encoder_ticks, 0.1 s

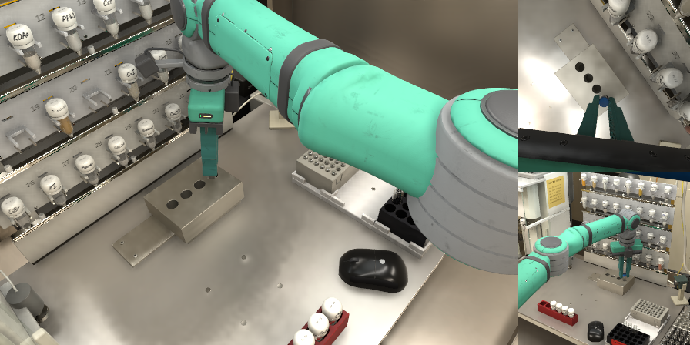R joints -16 94 96 31 -91 -86 -60, 898 40 83, 10 9 -99, 70 -71 0, 18. Camera 466 329 561, 52 -48 -71, -72 -69 -7
1868,3120,3144,2406,1012,1068,1361,18

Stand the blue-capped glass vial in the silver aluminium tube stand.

1873,3115,3145,2401,1017,1071,1361,13
